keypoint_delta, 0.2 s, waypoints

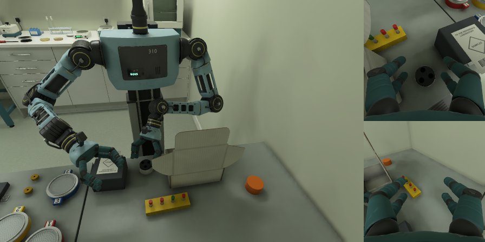R -206 476 354, 82 37 -44, -47 -1 -88, 73, tips 19 -43 131, 19 45 131, -19 46 131, -19 -45 131. L -132 588 513, -22 72 -66, -95 -1 32, 71, tips 19 44 131, 19 -43 131, -19 -44 131, -19 44 131. Base. Camera 1469, 2 60 80, 100 -4 0

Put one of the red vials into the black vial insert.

R621568482452552464487555545t500520500i500475500m500475500r500525500 L615413461505537560519557584t500500500i500499500m500500500r500500500 B500500500
